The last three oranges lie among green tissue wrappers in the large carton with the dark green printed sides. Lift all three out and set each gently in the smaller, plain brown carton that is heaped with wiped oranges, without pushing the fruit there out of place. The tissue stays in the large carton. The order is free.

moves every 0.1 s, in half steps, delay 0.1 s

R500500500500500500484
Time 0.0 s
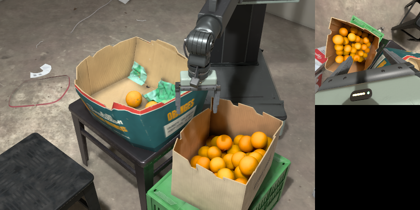C541 R530715487500600500400500499110e538648511

R494500503497502501500
R483500511491504504500
R469498519484506507500
R458494527479510509500
R446492536474512510500
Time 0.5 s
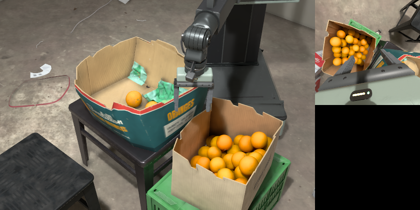C541 R525715490496600492400497503094e537648517

R440486542470514513500
R434480548470516513500
R432476552470516513500
R430472560472518514500
R429470566473520515500
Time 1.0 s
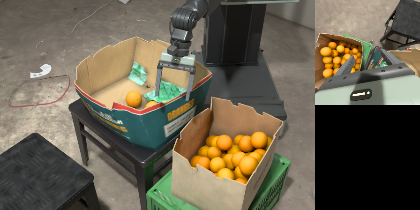C541 R507710503483593467403488519094e532648545

R426472571476520514500
R428476576483520511500
R429482582490520506500
R432490586495522502500
R436504590499522497500
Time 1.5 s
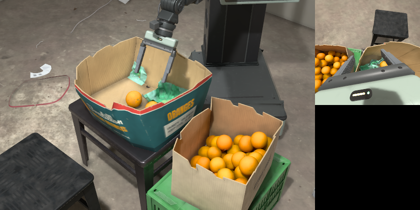C541 R488704524467584457409485539094e526648571

R443514594507522492500
R451522596514522487500
R458528596520522481500
R463532591522520478500
R468530585523518476500
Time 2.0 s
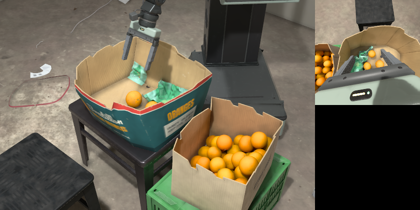C541 R474709550470591471417491556094e514648586

R476526580524518474500
R480522576522516473500
R485516567522514473500
R488512559521514475500
R490506547516510479500
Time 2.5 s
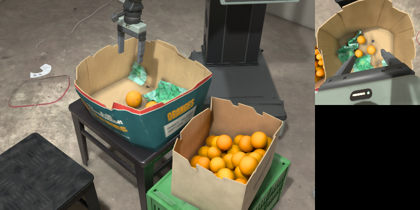C541 R468715570490599492425498566094e497648591

R494502536513508484500
R497500521509506491500
R500500509
hold
hold
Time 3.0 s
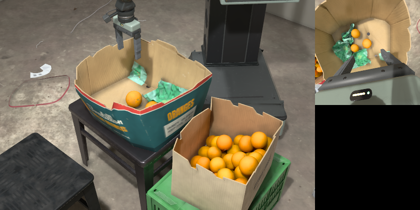C541 R467715577500600500429500570094e488648592

hold
R501504498
R500512500e498512499
R500524500e497524501
R500536500e497536501
R500546500e498542499
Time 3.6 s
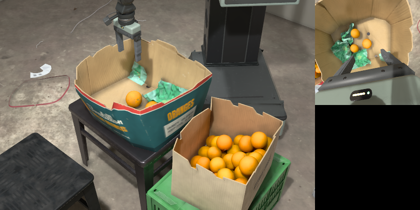C541 R467719577500600500429500570094e488651592

R500554500e498544499
R500556500e498544499
R500556500e498544499
R500558500e497544501
R500556500e498544499
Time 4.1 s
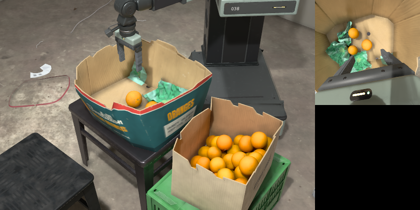C541 R467731577500600500429500570094e488663592

R500556500e498544499
R500558500e498544499
R500556500e498544499
R500556500e498544499
R500556500e498544499
